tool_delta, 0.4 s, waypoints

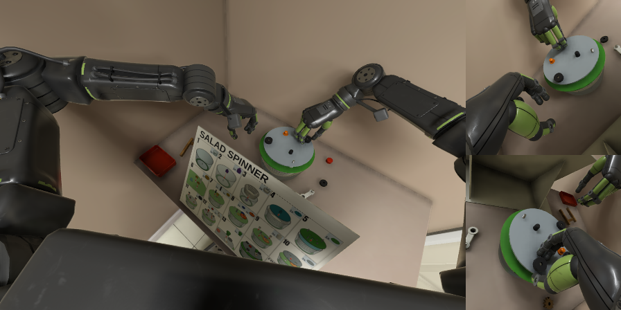R 262 461 380, 0 100 -1, -98 0 -19, 30, tips 15 24 125, 24 69 125, 6 70 125, -10 40 66, -21 39 60. L 27 406 357, 0 100 1, -83 1 -56, 34, tips 15 -23 124, 23 -71 125, 6 -71 125, -10 -40 66, -21 -39 60. Base. Head 9 56. Camera 601, 0 83 56, 100 0 0

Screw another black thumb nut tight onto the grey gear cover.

R500502499500500500488t500506500i500495500m500494500r500500500l500500500 L499500500500500500501t501500500m500500500l500500500 B500500500 E502500
